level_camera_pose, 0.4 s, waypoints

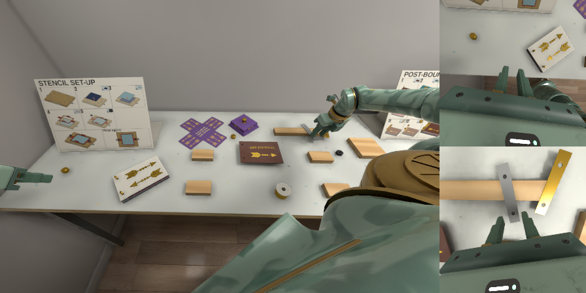R 443 485 527, -5 97 22, 98 0 21, 38. L -478 367 226, 8 88 47, 98 0 -17, 19. Base. Head -34 47. Camera 537, 0 73 68, 100 0 0
R611621382495597522598500521038 L381592306508588547598500483019 B500500500 E500500

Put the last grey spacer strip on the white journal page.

R611626382496597522598500521038
